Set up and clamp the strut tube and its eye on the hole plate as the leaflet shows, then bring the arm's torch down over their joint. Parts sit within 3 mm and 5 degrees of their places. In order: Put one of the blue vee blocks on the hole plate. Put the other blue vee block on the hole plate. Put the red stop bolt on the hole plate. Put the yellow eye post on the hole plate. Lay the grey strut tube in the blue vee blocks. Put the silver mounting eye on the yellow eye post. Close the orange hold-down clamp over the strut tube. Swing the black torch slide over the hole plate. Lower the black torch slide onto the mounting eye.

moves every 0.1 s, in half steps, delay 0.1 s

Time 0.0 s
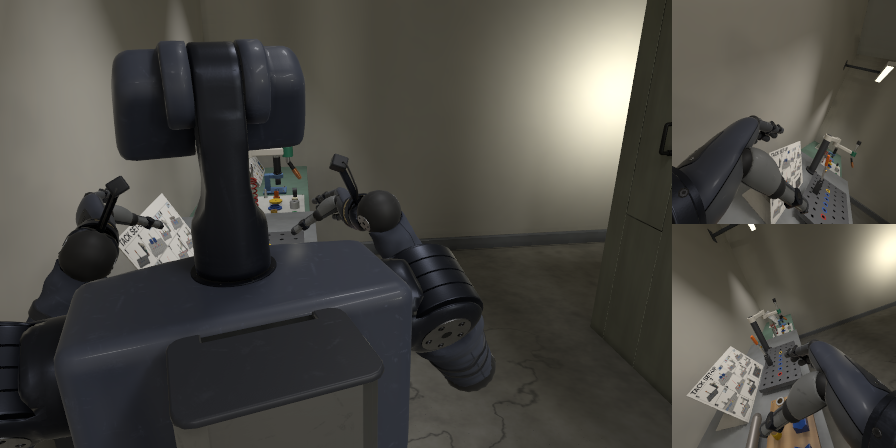C520 R488582486420547537533483593096t515488623i521606624m504606625r487607622l472604602e558634432 L409570463528529592584538462096t515512623i521394624m504394625r487393622l472396602e380633381

hold
E492499
E470496
E438492
E404488
E376484
E357482
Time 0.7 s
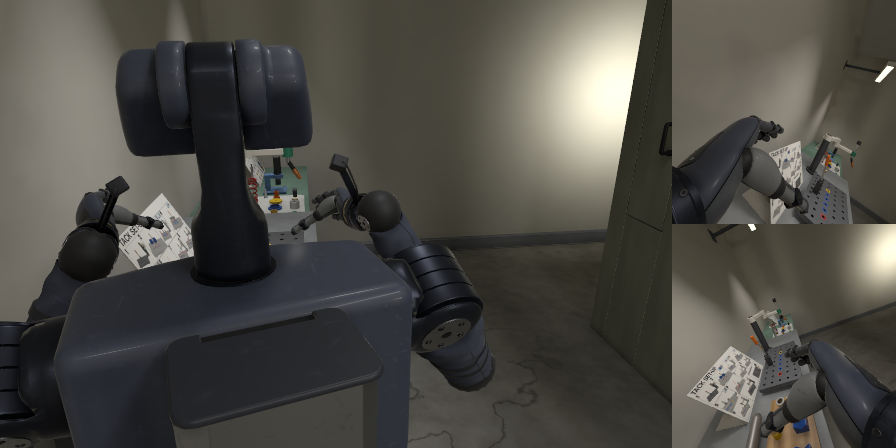C520 R488582486420547537533483593096t515488623i521606624m504606625r487607622l472604602e558634432 L409570463528529592584538462096t515512623i521394624m504394625r487393622l472396602e380633381

E350481
E355482
E372484
E400487
E435492
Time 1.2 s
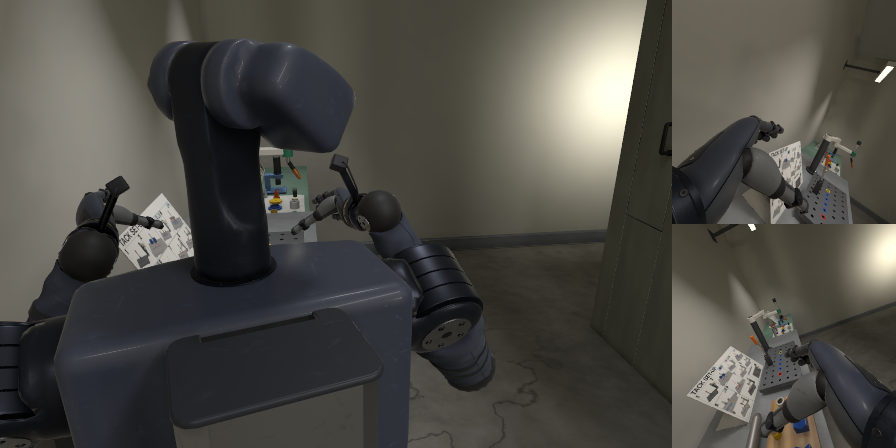C520 R488582486420547537533483593096t515488623i521606624m504606625r487607622l472604602e558634432 L409570463528529592584538462096t515512623i521394624m504394625r487393622l472396602e380633381

hold
hold
hold
hold
hold
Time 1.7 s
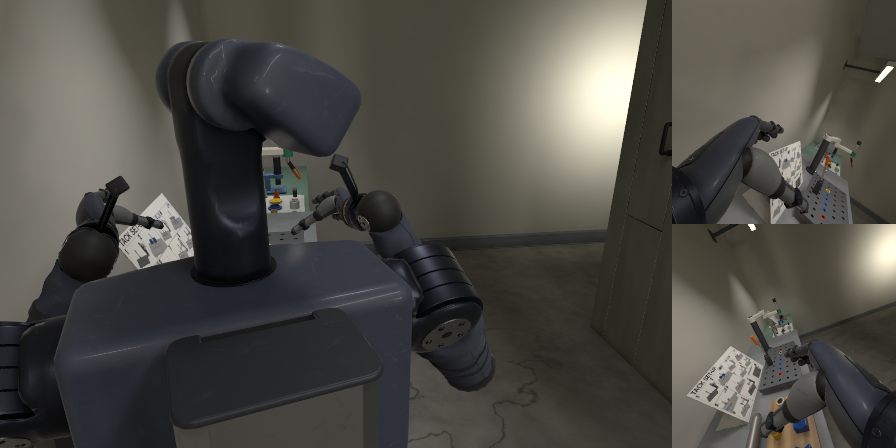C520 R488582486420547537533483593096t515488623i521606624m504606625r487607622l472604602e558634432 L409570463528529592584538462096t515512623i521394624m504394625r487393622l472396602e380633381

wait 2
E510500
E532502
E563505
E595507
E624509
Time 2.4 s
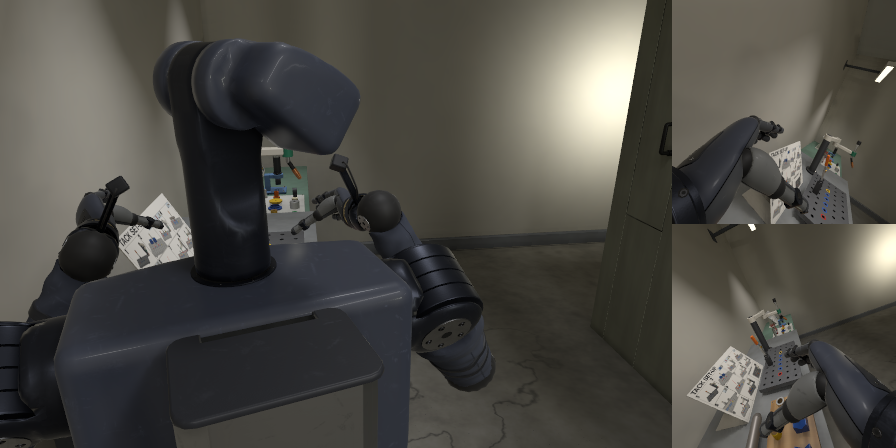C520 R488582486420547537533483593096t515488623i521606624m504606625r487607622l472604602e558634432 L409570463528529592584538462096t515512623i521394624m504394625r487393622l472396602e380633381

E644511
E654512
E654512
E642511
E621509
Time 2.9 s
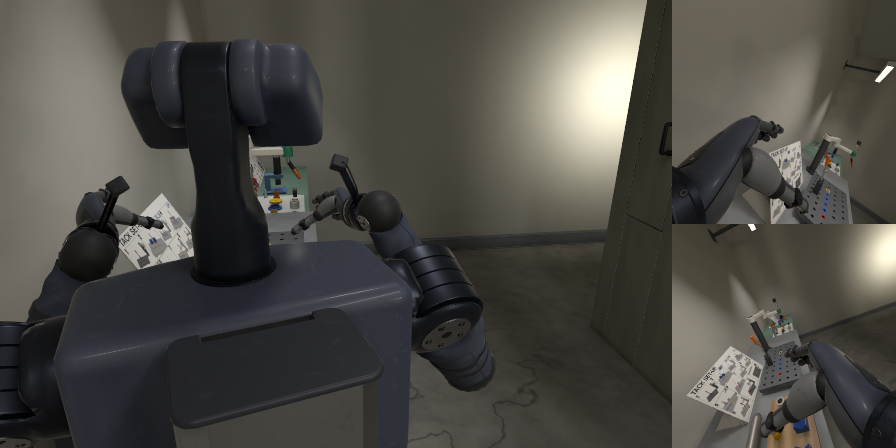C520 R488582486420547537533483593096t515488623i521606624m504606625r487607622l472604602e558634432 L409570463528529592584538462096t515512623i521394624m504394625r487393622l472396602e380633381

E591507
E556504
hold
hold
hold
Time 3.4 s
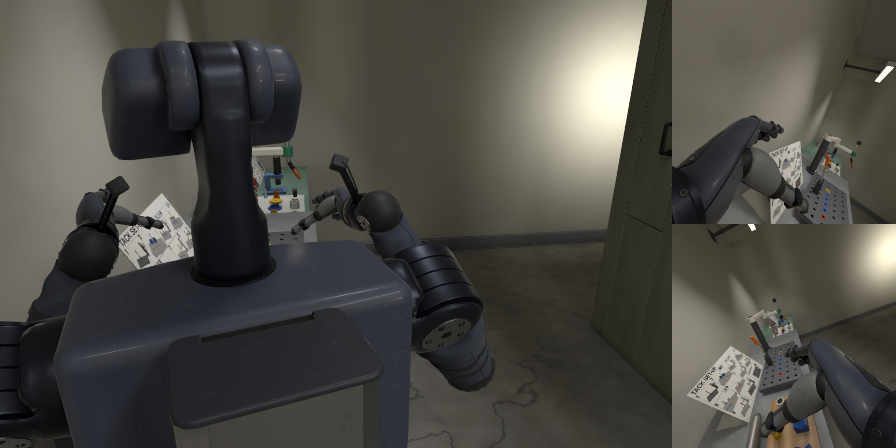C520 R488582486420547537533483593096t515488623i521606624m504606625r487607622l472604602e558634432 L409570463528529592584538462096t515512623i521394624m504394625r487393622l472396602e380633381

hold
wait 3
B500500497
B500500491
B500500482
B500500475
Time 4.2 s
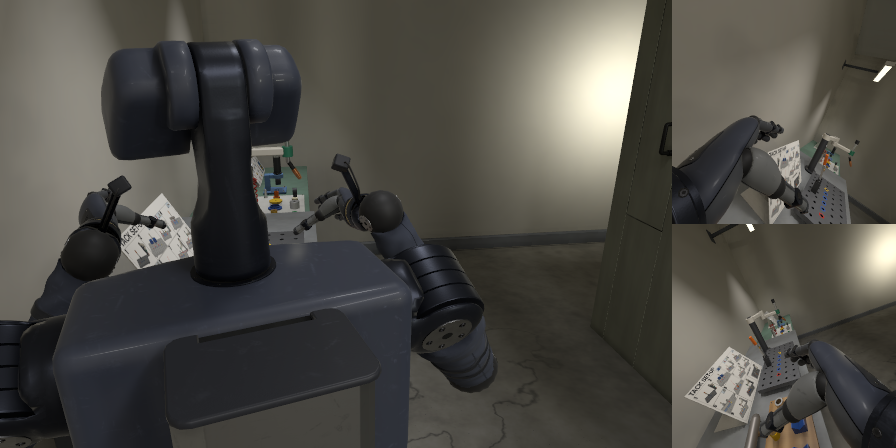C520 R490582486420547538534483593096t515488623i521606624m504606625r487607622l472604602e559634431 L411570464529529591584538461096t515512623i521394624m504394625r487393622l472396602e381633382

B500500468
R503500499 L502500501 B500500461
R503500499 L502500501 B500500454
B500500448
B500500443
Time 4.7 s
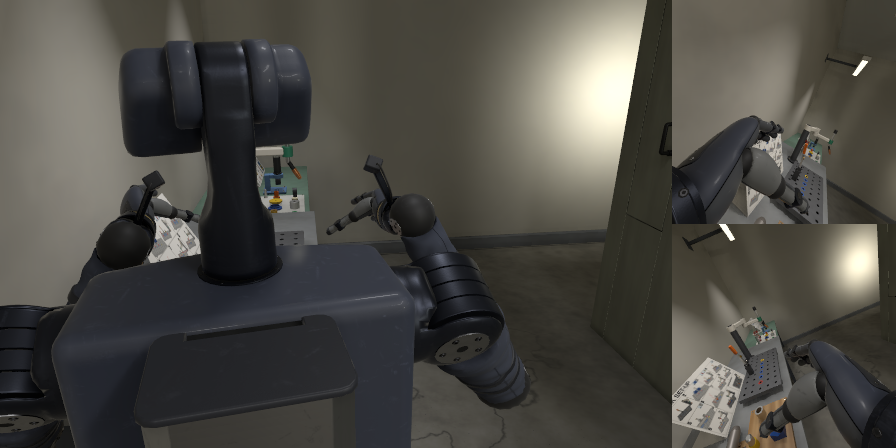C520 R509582483426547549547483587096t515488623i521606624m504606625r487607622l472604602e569634421 L428570473542529586578538450096t515512623i521394624m504394625r487393622l472396602e386633395

B500500437
B500500432
R502500498 L502498498 B500500428
B500500424
L502500500 B500500421
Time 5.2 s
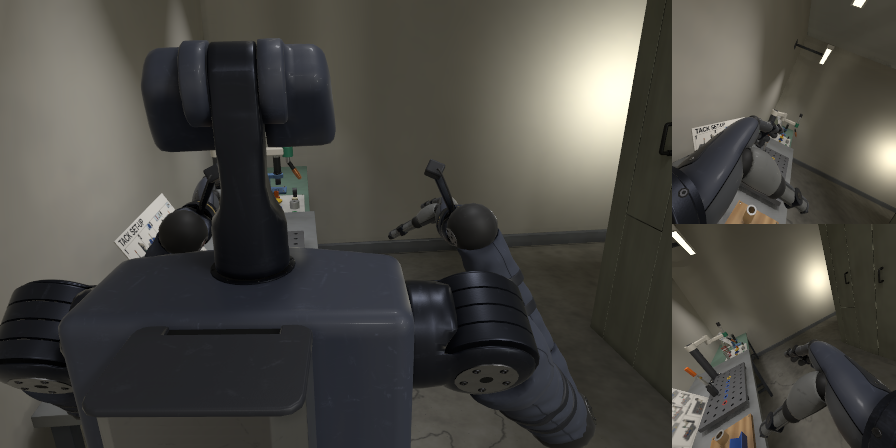C520 R542582473440547565566484573096t515488623i521606624m504606625r487607622l472604602e584634398 L461570482561529573563538432096t515512623i521394624m504394625r487393622l472396602e401633417

B500500418
B500500416
B500500415
B500500414
B500500414
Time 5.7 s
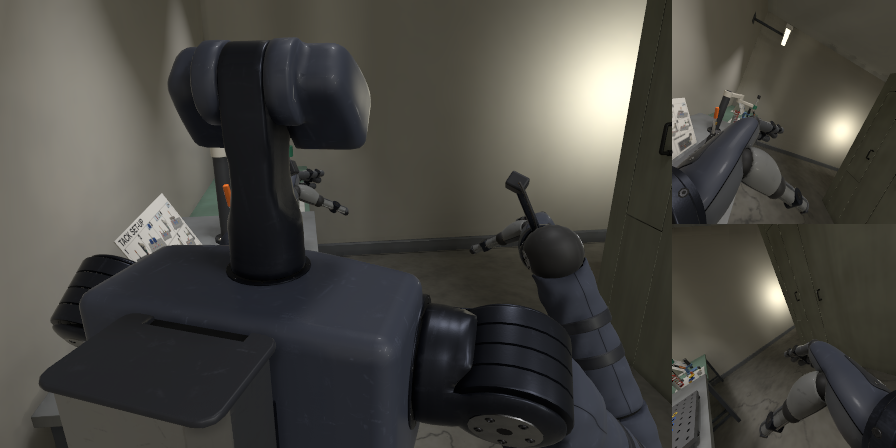C520 R578583449463547580585484549096t515488623i521606624m504606625r487607622l472604602e595634365 L503570483581529551540538416096t515512623i521394624m504394625r487393622l472396602e426633438

B500500414
B500500416
B500500417
B500500420
B500500424
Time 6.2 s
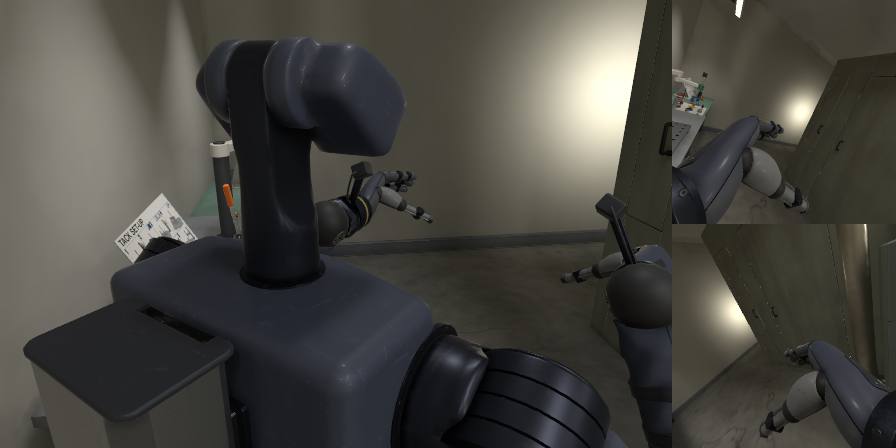C520 R605582415489547588596484521096t515488623i521606624m504606625r487607622l472604602e595634330 L544570470593529524512538408096t515512623i521394624m504394625r487393622l472396602e457633451

B500500428
B500500432
B500500436
B500500442
R499498501 L497500500 B500500448
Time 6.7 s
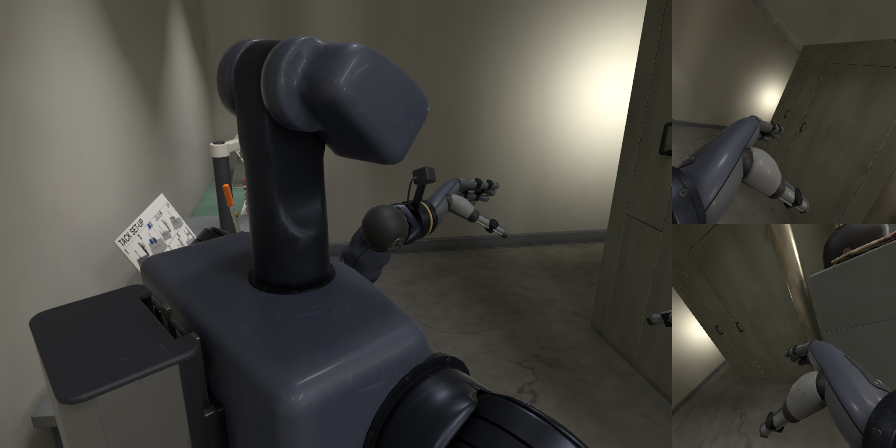C520 R618582381512547588599484496096t515488623i521606624m504606625r487607622l472604602e587634301 L573570450596529500488538408096t515512623i521394624m504394625r487393622l472396602e485633454

B500500455
B500500461
R500500503 B500500468
L499498502 B500500475
B500500483
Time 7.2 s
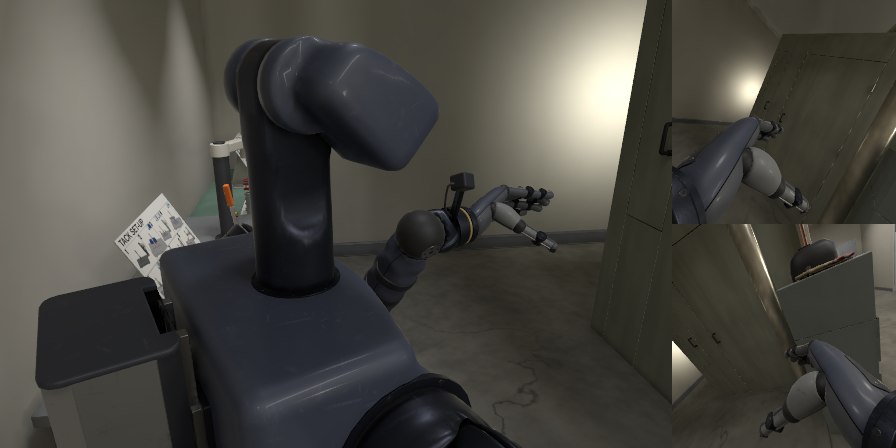C520 R622582361525547585597484481096t515488623i521606624m504606625r487607622l472604602e579634285 L588570436595529486475538411096t515512623i521394624m504394625r487393622l472396602e502633453

R498500503 L498500503 B500500490
hold
R499500502 B503500502
B508500505
B513500508
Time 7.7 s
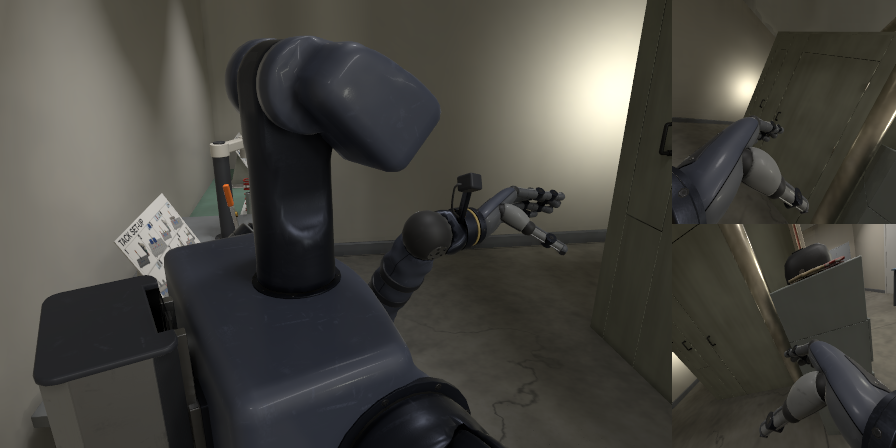C520 R622582359527547584596483479096t515488623i521606624m504606625r487607622l472604602e577634282 L590569434594529484473538412096t515512623i521394624m504394625r487393622l472396602e506633452

B517500510
B521500512
B526500514
B530500517
B535501520
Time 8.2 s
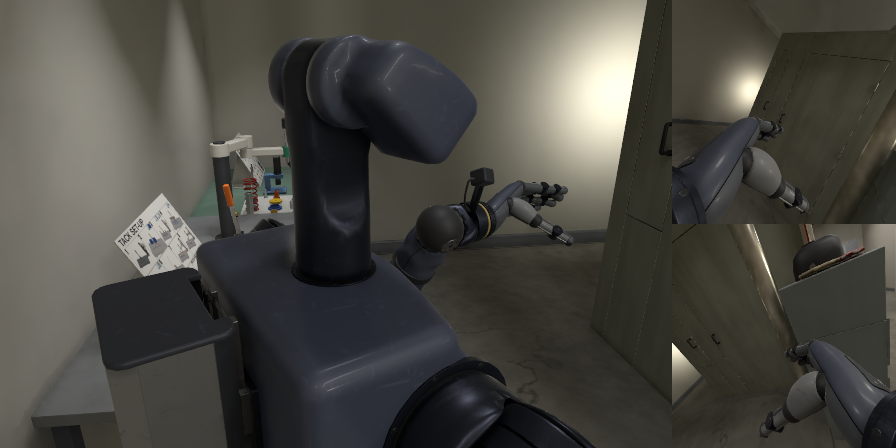C520 R631582369523547585597483483096t515488623i521606624m504606625r487607622l472604602e588634290 L596570443595529487476538411096t515512623i521394624m504394625r487393622l472396602e511633458

B539501522
B543501522
R500500503 L500500503 B546501524
B550501527
B553501529
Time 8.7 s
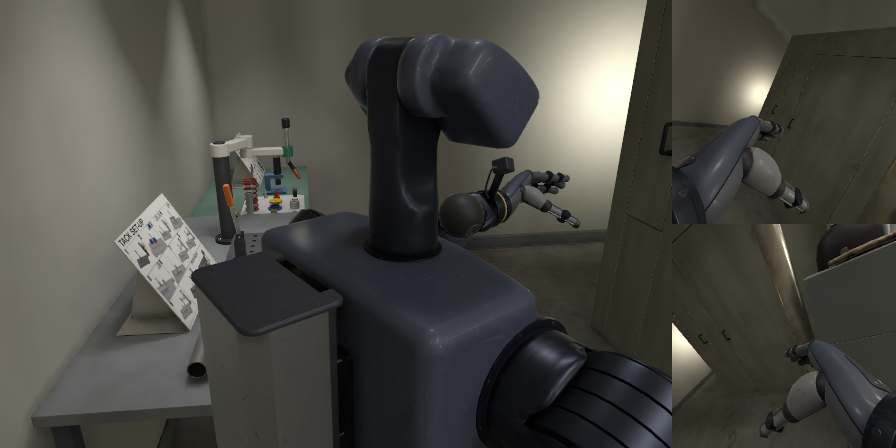C520 R648582393516547587598483491096t515488623i521606624m504606625r487607622l472604602e610634309 L607570464596529496484538409096t515512623i521394624m504394625r487393622l472396602e520633470

B556502531
B560502533
R500500503 B563502533
B565502534
B567502536
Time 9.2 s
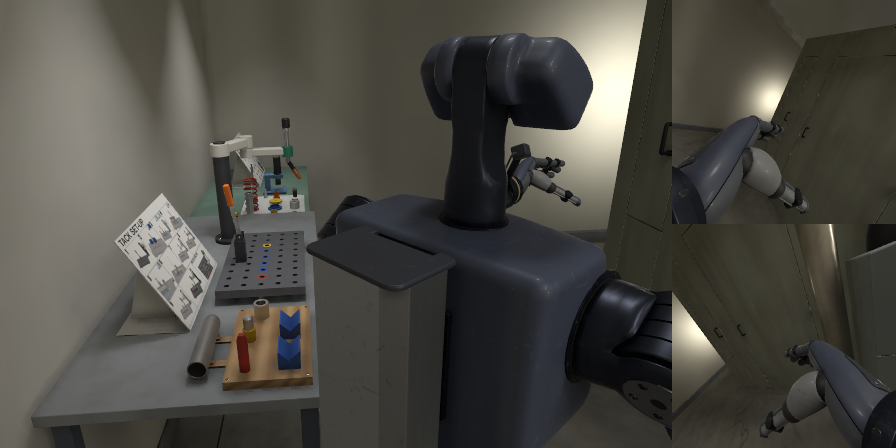C520 R669582429505547588599483503096t515488623i521606624m504606625r487607622l472604602e640634340 L619570494595529507495538408096t515512623i521394624m504394625r487393622l472396602e532633489

B570502537
B572503539
B573503540
B575503539
B576503539
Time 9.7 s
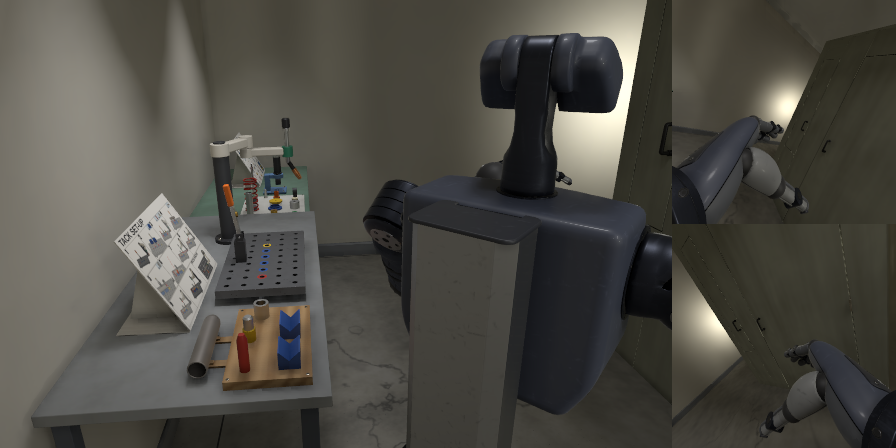C520 R687582474493547588597484517096t515488623i521606624m504606625r487607622l472604602e672634382 L629570531593529521508538408096t515512623i521394624m504394625r487393622l472396602e543633514

B576503541
B577503541
B577503541
B577503541
L498500501 B577503541
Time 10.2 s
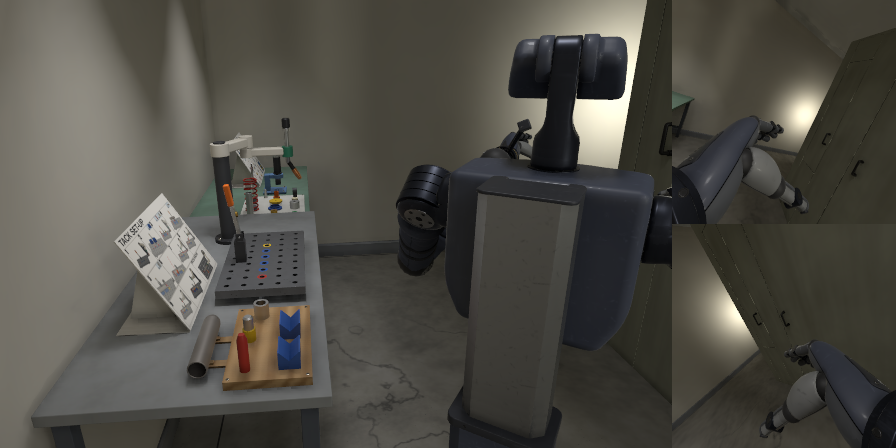C520 R700582525479547586593484532096t515488623i521606624m504606625r487607622l472604602e699634431 L634570573589529535522538410096t515512623i521394624m504394625r487393622l472396602e551633542

B577503541
B576503540
B574503540
B573503539
B571503538
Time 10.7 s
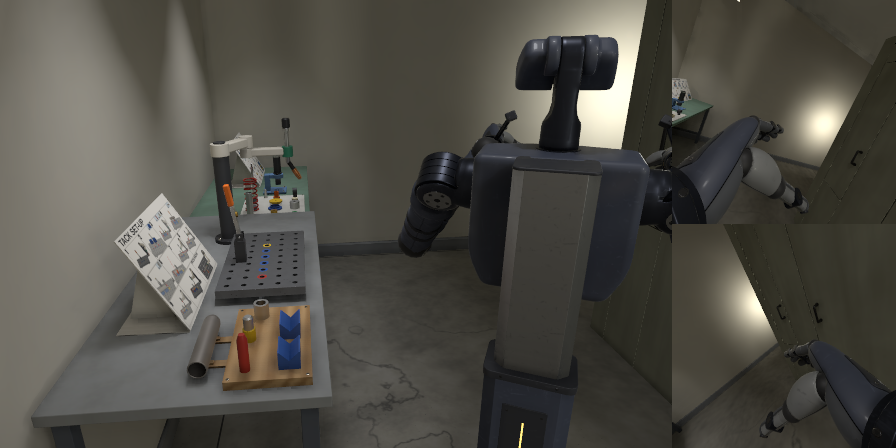C520 R705583577466547582587484546096t515488623i521606624m504606625r487607622l472604602e718634485 L632570614583529548536538415096t515512623i521394624m504394625r487393622l472396602e555633572

B569503536
B567503535
B565503533
B562502532
B559502530
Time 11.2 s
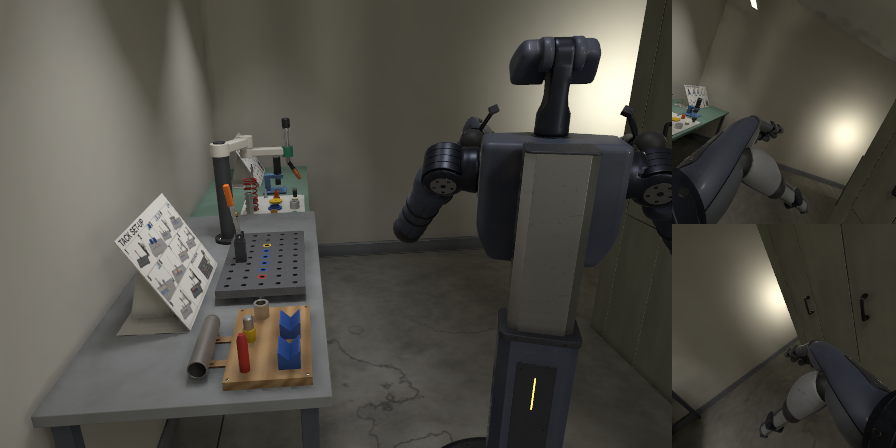C520 R702582624455547576580484557096t515488623i521606624m504606625r487607622l472604602e728634535 L625570651576529559547538420096t515512623i521394624m504394625r487393622l472396602e555633598

B556502529
B553502528
B550502526
B546502524
B542501521
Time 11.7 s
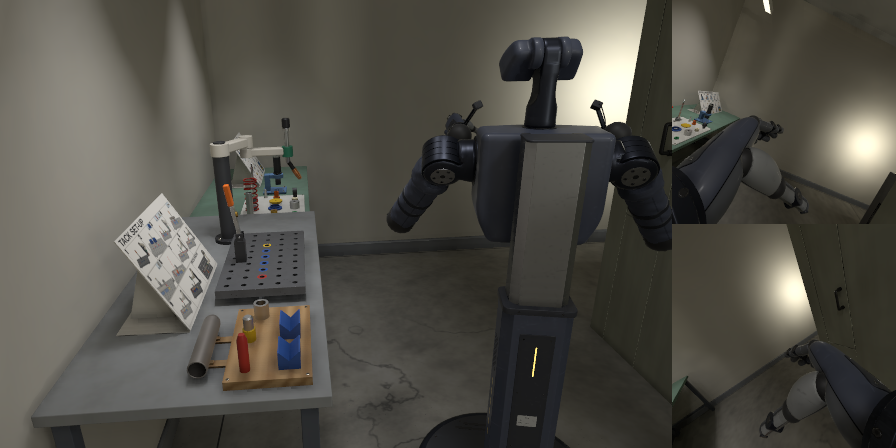C520 R696582661447547571574484566096t515488623i521606624m504606625r487607622l472604602e731634576 L616570679569529567555538426096t515512623i521394624m504394625r487393622l472396602e552633620

B537501517
R502498496 L502498496 B533501516
B529501514
B526501511
B521501508
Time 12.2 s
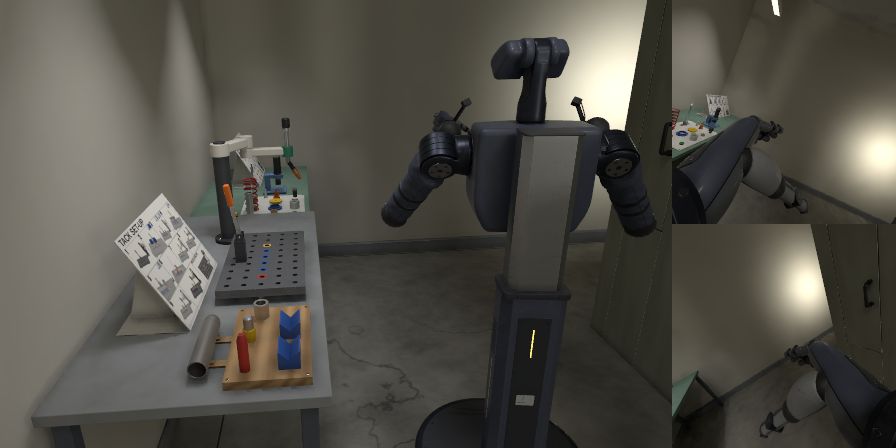C520 R689582683443547567569484570096t515488623i521606624m504606625r487607622l472604602e730634603 L608570696564529571560538430096t515512623i521394624m504394625r487393622l472396602e548633633

B516500506
B511500504
R500498494 B507500504
hold
hold
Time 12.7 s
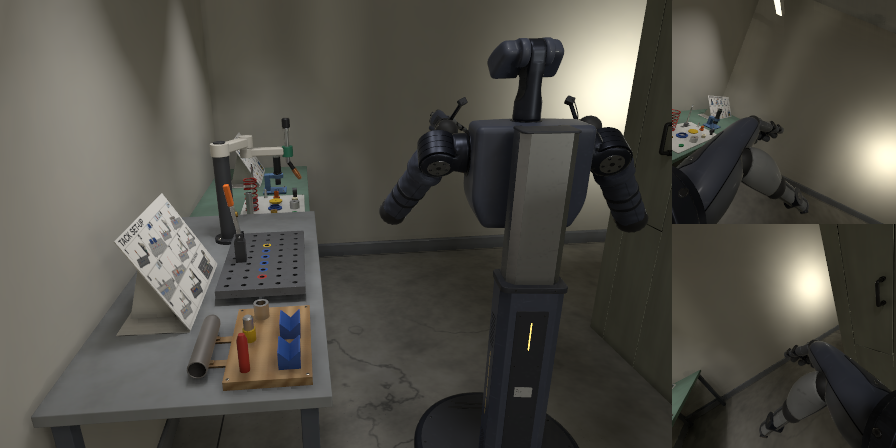C520 R688582691442547566568484572096t515488623i521606624m504606625r487607622l472604602e730634613 L607570702563529572562538431096t515512623i521394624m504394625r487393622l472396602e548633640

hold
B500500501
B501500504
B504500510
B506500519
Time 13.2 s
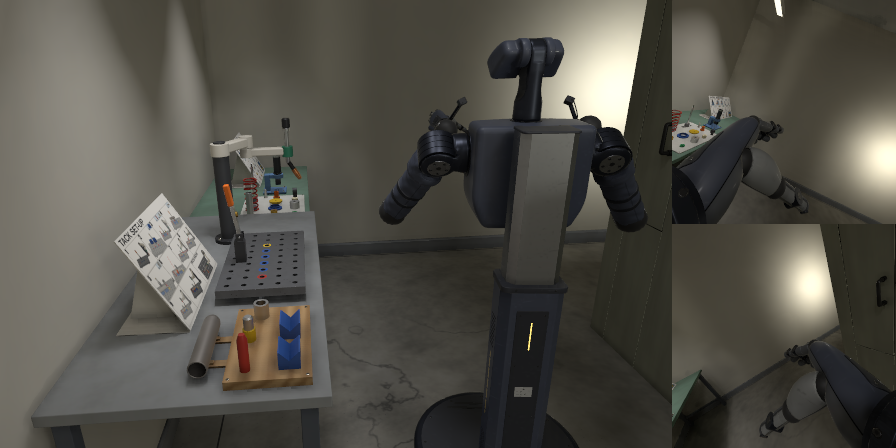C520 R687582691441547566567483572096t515488623i521606624m504606625r487607622l472604602e730634613 L606570702562529573562538432096t515512623i521394624m504394625r487393622l472396602e547633640

B508500526
B510500534
R498500502 L498500500 B513500541
R498500502 B515501547
L496500501 B517501553
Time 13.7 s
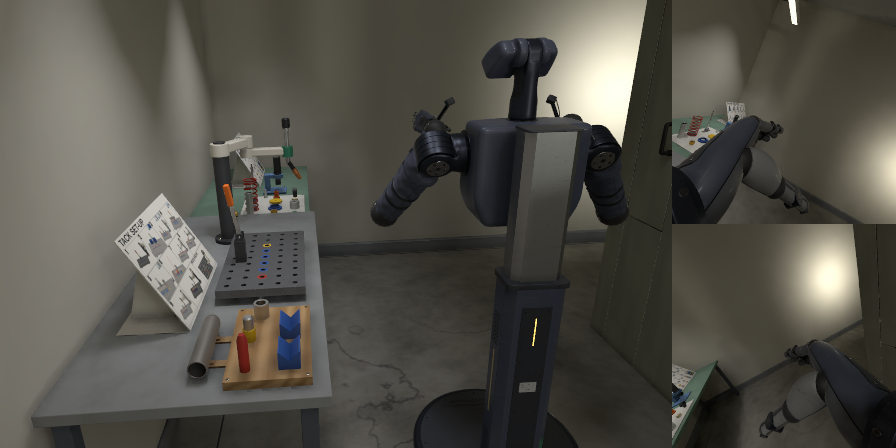C520 R671582703433547558558483580096t515488623i521606624m504606625r487607622l472604602e724634629 L589569704553529580570538440096t515512623i521394624m504394625r487393622l472396602e540633635

B518501558
B520501563
R498500499 B521501568
B522502573
R497500501 L498502499 B524502577
